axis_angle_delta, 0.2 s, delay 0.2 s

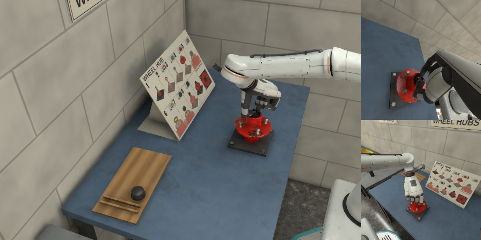R 514 -124 135, 0 0 -100, -48 -88 0, 10, tips 25 43 155, 26 85 157, 9 64 89, -14 61 79, -31 59 72. Base. Camera 263 965 1015, 36 -68 -64, -90 -44 -3

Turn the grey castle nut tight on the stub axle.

position: 0.1 0.3 -0.2; rotation: 0.00 0.01 -1.00 48.7; gripper: 0.0; thumb: 0.0 0.9 -0.3; index: 0.2 -1.1 -0.6; middle: 0.0 0.0 0.0; ring: 0.0 0.0 0.0; little: 0.1 0.0 0.0
base: 0.0 0.0 0.0
